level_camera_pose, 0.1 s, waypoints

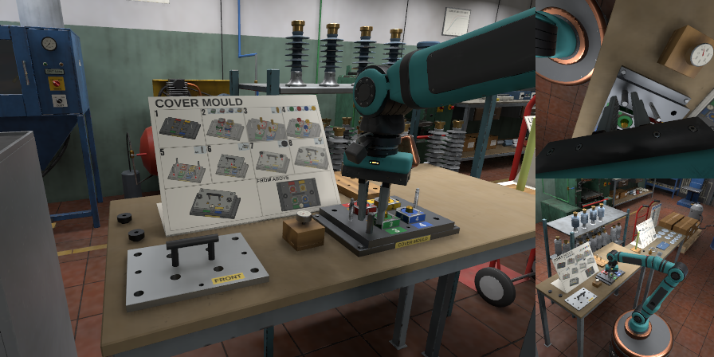R 197 248 575, 0 100 0, -87 0 49, 23. Base. Camera 315, 0 30 95, 100 -1 0
R549562394500600500413500549023 B500500500

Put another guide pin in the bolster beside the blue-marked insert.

R549557396500600499413500549023
